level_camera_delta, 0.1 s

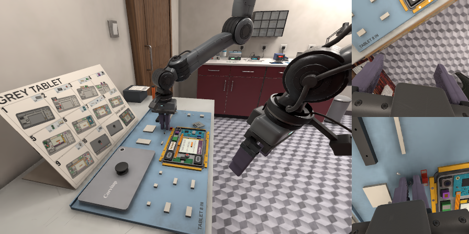R -51 370 617, 0 100 0, 98 1 -20, 12. L 167 257 285, -16 96 23, 82 0 58, 94. Base. Camera 395, -1 47 88, 100 1 0

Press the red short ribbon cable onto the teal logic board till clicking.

R500501500500500500500 L500500500 B500500500
